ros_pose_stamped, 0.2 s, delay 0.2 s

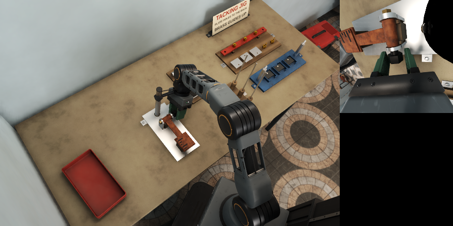R 456 -234 51, -13 44 -89, 86 -40 -32, 38. Base. Camera 295 303 1088, 16 -45 -88, -88 -47 8
pose: {position: {x: 0.4560, y: -0.2338, z: 0.0508}, orientation: {x: -0.834, y: -0.498, z: -0.060, w: 0.227}}
gripper: {position: 0.0380}
base: {forward: 0.0000, left: 0.0000, turn_left: 0.000}

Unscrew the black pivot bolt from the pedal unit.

pose: {position: {x: 0.4548, y: -0.2328, z: 0.0502}, orientation: {x: -0.821, y: -0.469, z: 0.008, w: 0.324}}
gripper: {position: 0.0000}
base: {forward: -0.0002, left: 0.0000, turn_left: -0.001}
